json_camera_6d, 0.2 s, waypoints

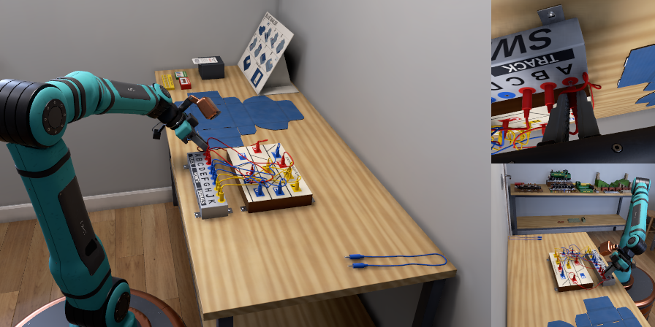R -133 -58 1535, 62 58 52, -24 -50 83, 11. Camera 1604, 1 -86 -51
{"arm": {"position": [-0.133, -0.058, 1.535], "rotation": [-0.746, 0.643, 0.173, -0.236, -0.499, 0.834], "gripper": 0.011}}

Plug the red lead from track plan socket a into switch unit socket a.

{"arm": {"position": [-0.134, -0.039, 1.546], "rotation": [-0.752, 0.639, 0.161, -0.236, -0.490, 0.839], "gripper": 0.000}}
